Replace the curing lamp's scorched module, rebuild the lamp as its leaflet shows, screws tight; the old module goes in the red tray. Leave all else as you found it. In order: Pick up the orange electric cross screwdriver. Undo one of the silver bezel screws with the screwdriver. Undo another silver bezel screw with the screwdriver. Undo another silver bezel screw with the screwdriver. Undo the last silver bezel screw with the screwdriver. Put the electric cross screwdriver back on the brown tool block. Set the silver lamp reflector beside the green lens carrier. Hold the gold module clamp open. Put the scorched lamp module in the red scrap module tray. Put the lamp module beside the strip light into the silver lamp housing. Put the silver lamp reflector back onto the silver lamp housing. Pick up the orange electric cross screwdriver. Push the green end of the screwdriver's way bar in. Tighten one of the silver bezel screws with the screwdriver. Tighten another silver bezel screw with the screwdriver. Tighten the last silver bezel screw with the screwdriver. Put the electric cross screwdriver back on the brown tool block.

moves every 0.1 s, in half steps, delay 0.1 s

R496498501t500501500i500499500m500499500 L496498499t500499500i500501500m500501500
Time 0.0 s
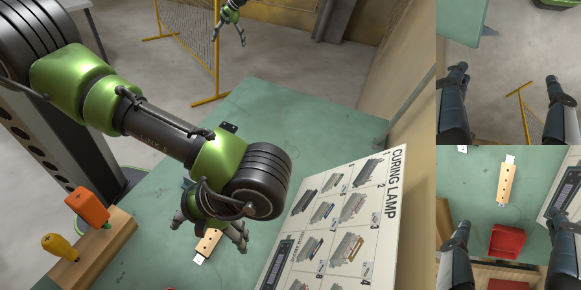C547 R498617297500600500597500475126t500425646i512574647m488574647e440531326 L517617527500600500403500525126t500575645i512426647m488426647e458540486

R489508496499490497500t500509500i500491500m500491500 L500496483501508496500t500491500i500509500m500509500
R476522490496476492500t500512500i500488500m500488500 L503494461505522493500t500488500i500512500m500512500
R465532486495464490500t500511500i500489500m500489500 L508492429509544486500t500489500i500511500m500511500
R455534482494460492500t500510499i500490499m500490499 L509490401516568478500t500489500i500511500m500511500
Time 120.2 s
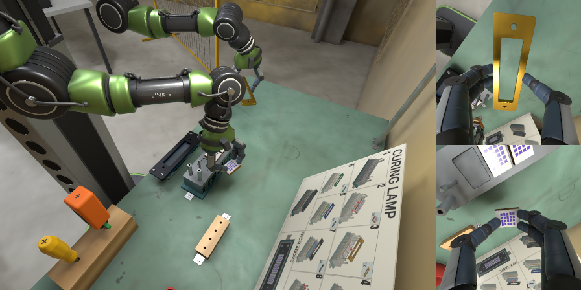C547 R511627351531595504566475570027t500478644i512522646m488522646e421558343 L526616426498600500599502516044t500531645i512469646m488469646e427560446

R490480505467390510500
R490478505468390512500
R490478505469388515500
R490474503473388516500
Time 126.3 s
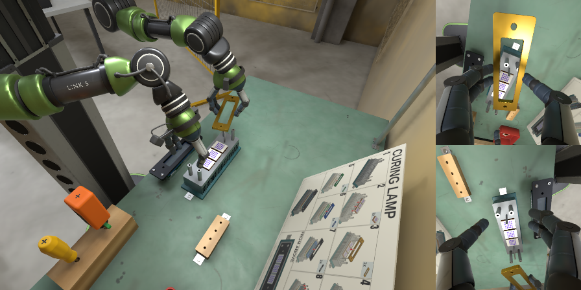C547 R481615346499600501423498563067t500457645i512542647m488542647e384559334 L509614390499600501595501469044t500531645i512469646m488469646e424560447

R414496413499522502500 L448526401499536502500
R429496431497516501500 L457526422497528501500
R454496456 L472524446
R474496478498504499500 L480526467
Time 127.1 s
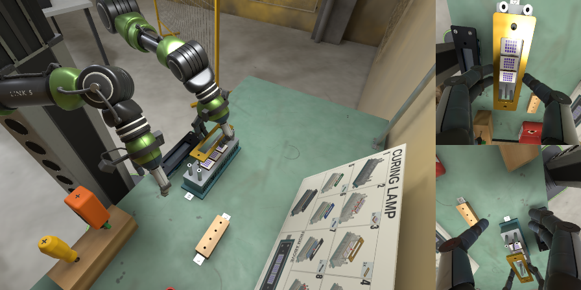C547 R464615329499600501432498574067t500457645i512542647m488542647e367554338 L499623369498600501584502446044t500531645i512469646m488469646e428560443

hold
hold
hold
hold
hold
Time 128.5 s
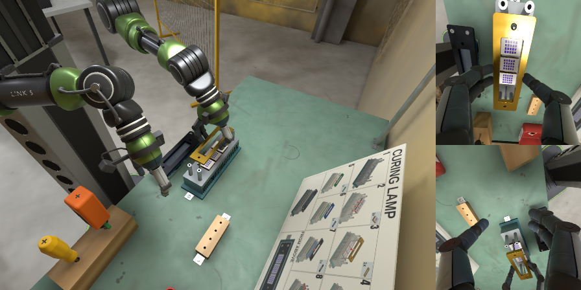C547 R464615329499600501432498574067t500457645i512542647m488542647e367554338 L499625369498600501584502446044t500531645i512469646m488469646e428560443

L497512501
L498512499
L498512499
L497512501
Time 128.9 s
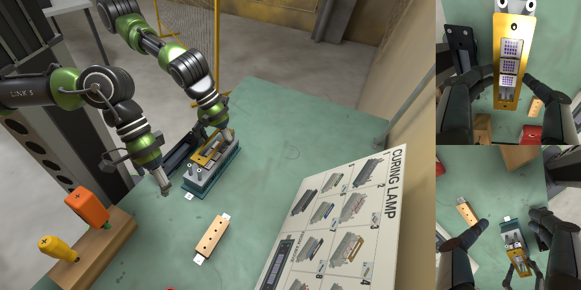C547 R464615329499600501432498574067t500457645i512542647m488542647e367554338 L499627369498600501584502446044t500531645i512469646m488469646e428560442

L497512501
L497512501
L499512502
L499512502
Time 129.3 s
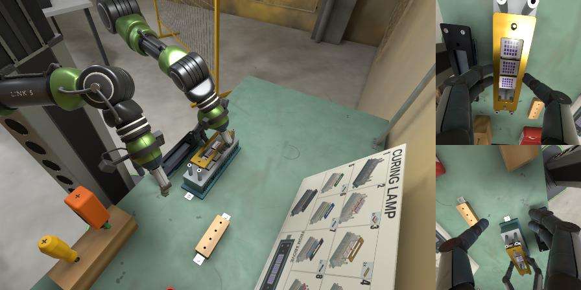C547 R464615329499600501432498574067t500457645i512542647m488542647e367554338 L499630369498600501584502446044t500531645i512469646m488469646e429560442

L499512502
L497512501
L497512501
L497514501
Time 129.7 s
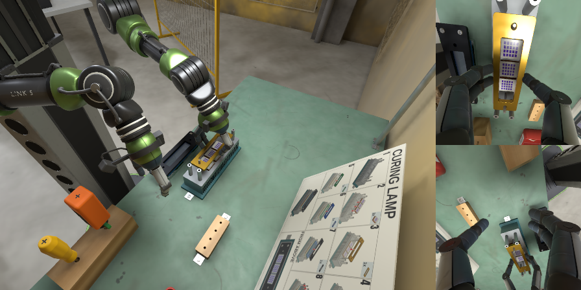C547 R464615329499600501432498574067t500457645i512542647m488542647e367554338 L499632369498600501584502446044t500531645i512469646m488469646e429560442

L497512501
L497512501
L497512501
L497512501
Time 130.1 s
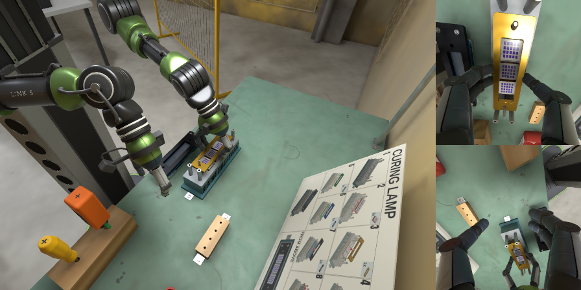C547 R464615329499600501432498574067t500457645i512542647m488542647e367554338 L499634369498600501584502446044t500531645i512469646m488469646e429560442

L499512502
L499512502
L499510502
L497506501
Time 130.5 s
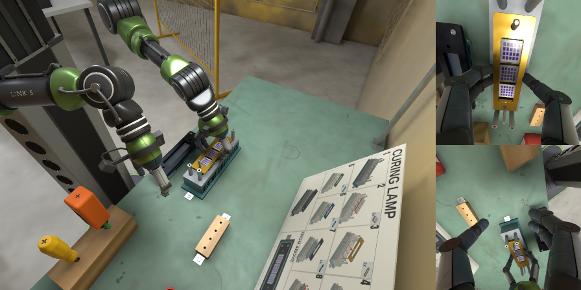C547 R464615329499600501432498574067t500457645i512542647m488542647e367554338 L499637369498600501584502446044t500531645i512469646m488469646e429560441

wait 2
L497502501t500488498i500512497m500511498
Lt500496499i500504499m500504499
Lt500501500i500499500m500499500
Lt500502500i500498500m500498500
Lt500503500i500497500m500497500
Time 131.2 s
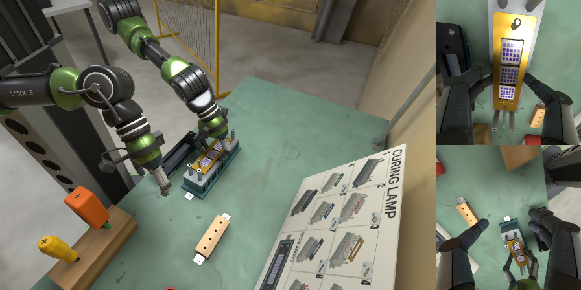C547 R464615329499600501432498574067t500457645i512542647m488542647e367554338 L499637369499600501584501446048t500533645i512468646m488468646e429560441

Lt500504500i500496500m500496500
Lt500508500i500493500m500493500
Lt500506500
hold
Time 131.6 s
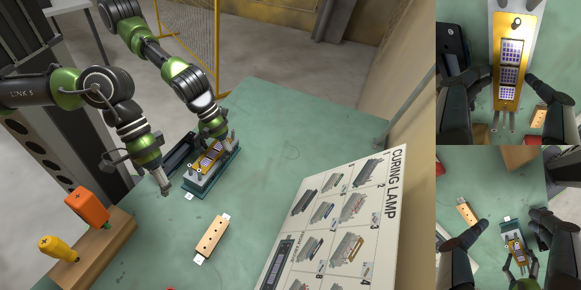C547 R464615329499600501432498574067t500457645i512542647m488542647e367554338 L499638369498600501584502446060t500540645i512462646m488462646e430560441

hold
hold
Li500499500m500499500
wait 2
R495510521500498500500 L499476502
R491520545500496500500 L499448502
R486536578500490500500 L499414502
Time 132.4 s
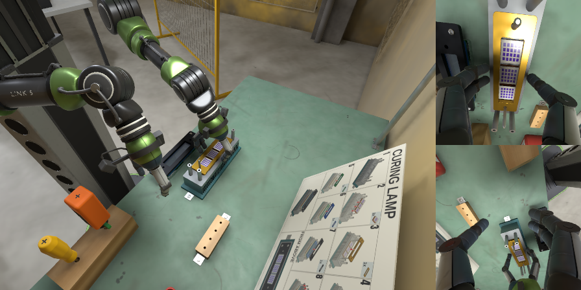C547 R464615330499600501432498573067t500457645i512542647m488542647e367554336 L499636369499600501584502446063t500541645i512460646m488460646e429560442

R482548602500486500500 L499392504
R478554617500482500500 L505390515
R477558626500480500500 L515404531502496501500
R485560628502478501500 L532430560502488501500
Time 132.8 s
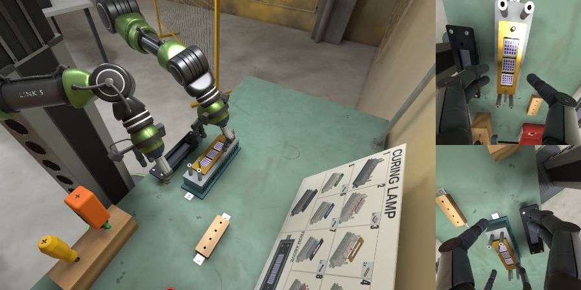C547 R462623345499600501427499568067t500457645i512542647m488542647e371554326 L500621370499600500585501447063t500541645i512460646m488460646e427560444

R498562628502478501500 L546452586502478501500
R517562627502478501500 L557468609500468500500
R535558618502480501500 L564474620500462500500
R545548601502484501500 L567478625500458500500
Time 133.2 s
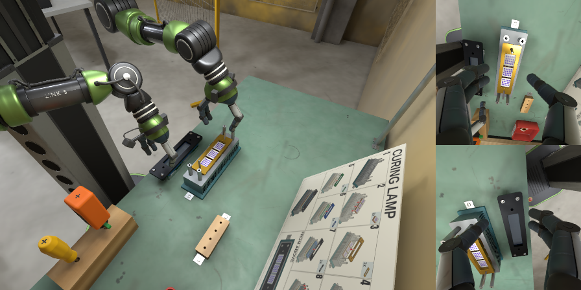C547 R461631362499600500420499560067t500457645i512542647m488542647e380557323 L505613381498600500589502455063t500541645i512460646m488460646e426560445

R545536577502488501500 L567480625501454498500
R533522550 L565480624503452499500
L565480622503452499500
L565480622502452501500
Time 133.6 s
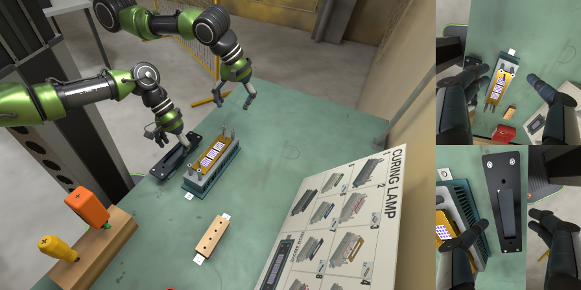C547 R468638376498600501416498554067t500457645i512542647m488542647e391559330 L516610400498600500597502477063t500541645i512460646m488460646e425560447

L567480623502454501500
L567480625503458499500
L566480620503462499500
L556484606503470499500
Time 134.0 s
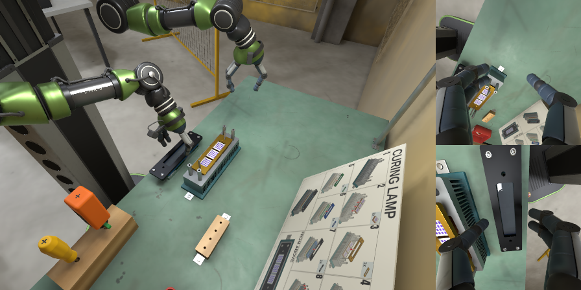C547 R469638377498600501416498554067t500457645i512542647m488542647e392560331 L528607421498600499600502504063t500541645i512460646m488460646e430560446

L546486588501478498500
L529490557
hold
hold
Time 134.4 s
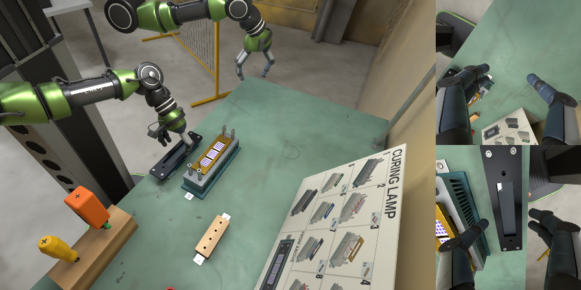C547 R469639377498600501416498554067t500457645i512542647m488542647e392560331 L535605434498600499599502516063t500541645i512460646m488460646e434560446

L499498504502498501500
hold
hold
hold
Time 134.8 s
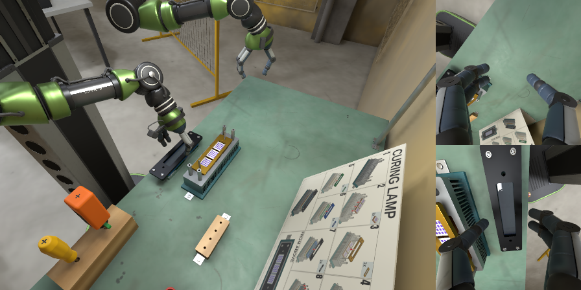C547 R469638377498600501416498554067t500457645i512542647m488542647e392560331 L535605435498600500599502517063t500541645i512460646m488460646e434560446

hold
L498498499
L499498497
hold
L499498497
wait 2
R498518499
